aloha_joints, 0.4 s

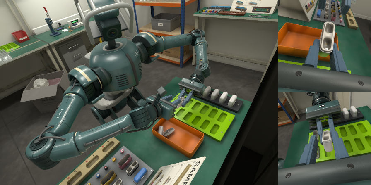R joints 91 56 -89 120 140 -33 127, 392 -18 179, 1 94 -34, 100 -1 0, 30. L joints 86 58 -96 117 -29 31 -75, 394 34 117, -1 -95 -31, -100 1 -1, 21. Torso joints 266. Base. Camera 667 -430 643, -59 50 -63, 73 67 -15
[1.493, 1.006, -1.681, 2.050, -0.508, 0.544, -1.311, 0.19, 1.586, 0.975, -1.559, 2.090, 2.440, -0.569, 2.219, 0.27, 0.266, 0.000, 0.000, 0.000]

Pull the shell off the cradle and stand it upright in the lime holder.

[1.492, 1.006, -1.682, 2.050, -0.509, 0.543, -1.312, 0.00, 1.612, 0.848, -1.650, 2.073, 2.381, -0.434, 2.256, 0.19, 0.267, 0.000, 0.000, 0.000]
